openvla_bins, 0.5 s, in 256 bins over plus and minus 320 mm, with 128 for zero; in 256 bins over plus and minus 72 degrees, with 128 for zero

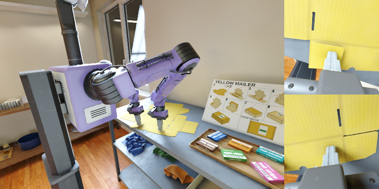R 115 211 867, 8 96 27, 85 7 -52, 0. L -22 196 948, 20 96 20, 83 -6 -55, 0. Base. Camera 469, -8 -96 -27

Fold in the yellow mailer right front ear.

162 133 108 125 129 124 0 128 128 128 128 128 128 0 128 128 128
